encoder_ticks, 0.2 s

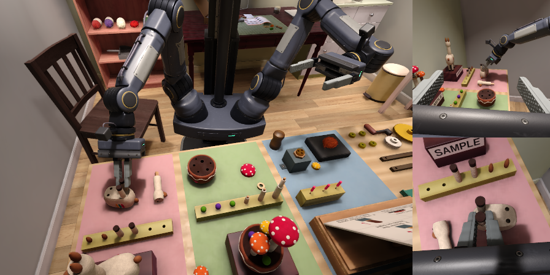R joints -45 28 -67 96 31 30 144, 580 -295 89, 63 -1 -78, -1 -100 0, 12. L joints -1 -8 -20 102 65 83 73, 390 199 315, 38 -92 -7, -92 -37 -13, 110. Torso joints 274. Base. Camera 881 -75 591, -69 1 -73, -1 100 2
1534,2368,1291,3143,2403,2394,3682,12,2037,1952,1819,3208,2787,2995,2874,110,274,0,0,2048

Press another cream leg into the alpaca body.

1538,2373,1292,3142,2403,2403,3685,0,2037,1952,1820,3206,2787,2994,2877,110,273,0,0,2048
